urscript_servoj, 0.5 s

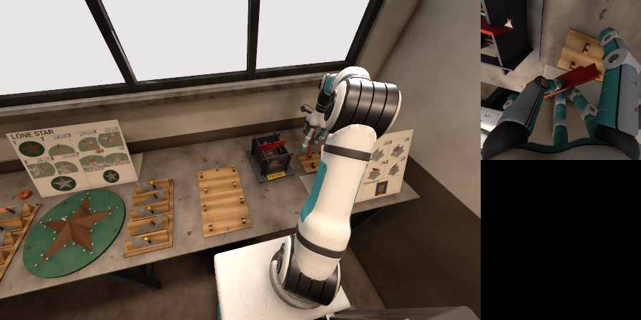R joints 32 32 83 -2 75 95, 537 -301 172, -15 6 -99, -58 -81 4, 0, tips 0 -6 146, 89 -29 145, 6 7 148, -5 7 148, -90 -29 145. Torso joints 628. Base. Camera 18 167 750, 63 -15 -76, -23 -97 0
servoj([0.5502, 0.5531, 1.4491, -0.0312, 1.3009, 1.6597])
rq_move(254)
set_thumb([0.000, -0.006, 0.146])
set_index([0.089, -0.029, 0.145])
set_middle([0.006, 0.007, 0.148])
set_ring([-0.005, 0.007, 0.148])
set_little([-0.090, -0.029, 0.145])
set_torso([0.628])
set_base([0.000, 0.000, 0.0000])

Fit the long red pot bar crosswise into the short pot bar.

servoj([0.4480, 0.5168, 1.4694, -0.0961, 1.3199, 1.4274])
rq_move(229)
set_thumb([0.001, 0.016, 0.129])
set_middle([-0.009, -0.011, 0.132])
set_ring([0.010, -0.013, 0.129])
set_base([0.000, 0.000, 0.0001])
